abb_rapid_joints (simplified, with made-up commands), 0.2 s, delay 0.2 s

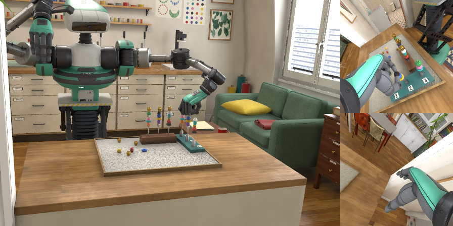R joints 111 41 -69 87 -107 96 -138, 575 -176 424, 0 0 -100, 100 0 0, 96, tips 15 -12 123, 21 106 124, 4 106 125, -13 107 122, -28 104 102. L joints 108 65 -114 62 136 -95 -94, 468 429 153, -18 1 -98, 2 100 1, 6, tips 18 -32 107, 18 -61 108, 6 -44 67, -10 -42 60, -22 -40 54. Torso joints 286. Base. Camera 1923 -144 563, -92 30 -25, 30 95 5
T_ROB_R: MoveAbsJ [111.1,40.5,-68.8,86.8,-106.6,96.0,-137.6], v10, fine, tool0;
T_ROB_R: g_MoveTo 96.0;
T_ROB_R: Set_thumb [14.9,-12.0,123.1];
T_ROB_R: Set_index [21.1,105.7,124.2];
T_ROB_R: Set_middle [3.9,106.3,125.3];
T_ROB_R: Set_ring [-12.5,106.7,121.6];
T_ROB_R: Set_little [-28.2,104.4,102.2];
T_ROB_L: MoveAbsJ [107.7,64.8,-113.9,61.7,136.2,-94.6,-93.8], v10, fine, tool0;
T_ROB_L: g_MoveTo 5.8;
T_ROB_L: Set_thumb [17.7,-31.6,106.6];
T_ROB_L: Set_index [17.9,-60.6,108.4];
T_ROB_L: Set_middle [6.4,-44.2,67.4];
T_ROB_L: Set_ring [-9.6,-41.9,59.8];
T_ROB_L: Set_little [-21.7,-40.3,54.3];
Set_torso [285.9];
Set_base [0.0,0.0,0.0];

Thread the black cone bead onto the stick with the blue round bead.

T_ROB_L: MoveAbsJ [107.1,64.8,-113.8,61.8,136.2,-94.2,-94.0], v20, fine, tool0;
T_ROB_L: g_MoveTo 8.5;
T_ROB_L: Set_thumb [17.8,-29.0,106.6];
T_ROB_L: Set_index [17.9,-61.6,108.4];
T_ROB_L: Set_middle [6.4,-44.3,67.6];
T_ROB_L: Set_ring [-9.7,-42.0,59.2];
T_ROB_L: Set_little [-21.5,-40.3,54.4];
